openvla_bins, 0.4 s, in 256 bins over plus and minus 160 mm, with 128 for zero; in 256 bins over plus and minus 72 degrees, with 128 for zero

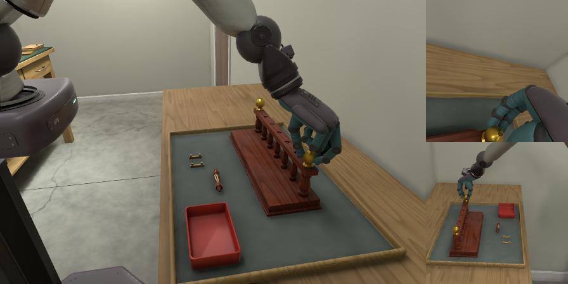R 188 24 525, 2 87 49, 89 22 -41, 17, tips 16 32 123, 24 63 124, 6 65 124, -10 42 56, -22 42 51. Base. Camera 1265, -2 -88 -48

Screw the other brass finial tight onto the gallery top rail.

128 127 128 129 199 167 4 128 128 128 128 128 128 128 128 128 128 128 128 128 128 128 128 128 128
